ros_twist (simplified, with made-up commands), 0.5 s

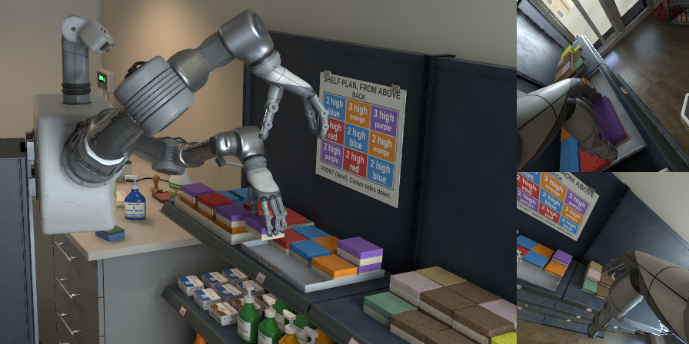R 465 -314 417, 0 0 -100, 100 0 0, 104, tips 9 -10 133, 25 112 135, 7 113 135, -11 113 131. L 535 64 86, 6 5 -100, -19 98 4, 93, tips 10 4 134, 25 -107 136, 6 -105 135, -11 -110 132. Base. Camera -84 -1800 733, 30 92 -25, 95 -30 3

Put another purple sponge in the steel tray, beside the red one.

right_twist: {linear: {x: 0.000, y: 0.000, z: 0.000}, angular: {x: 0.00, y: 0.00, z: 0.00}}
right_gripper: {position: 0.104}
right_thumb: {thumb_x: 0.000, thumb_y: 0.000, thumb_z: 0.000}
right_index: {index_x: 0.000, index_y: 0.000, index_z: 0.000}
right_middle: {middle_x: 0.000, middle_y: 0.000, middle_z: 0.000}
right_ring: {ring_x: 0.000, ring_y: 0.000, ring_z: 0.000}
left_twist: {linear: {x: 0.002, y: 0.000, z: -0.054}, angular: {x: -0.01, y: 0.04, z: 0.00}}
left_gripper: {position: 0.092}
left_thumb: {thumb_x: 0.000, thumb_y: 0.000, thumb_z: 0.000}
left_index: {index_x: 0.000, index_y: 0.000, index_z: 0.000}
left_middle: {middle_x: 0.000, middle_y: 0.000, middle_z: 0.000}
left_ring: {ring_x: 0.000, ring_y: -0.003, ring_z: 0.000}
cmd_vel: {linear: {x: 0.000, y: 0.000}, angular: {z: 0.000}}
